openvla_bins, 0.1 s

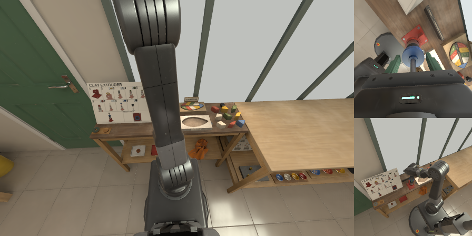R -80 -67 745, 0 65 76, 45 -67 58, 68. Base. Camera 717, 0 -66 -75

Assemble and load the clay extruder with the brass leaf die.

128 128 128 128 102 98 158 128 128 128
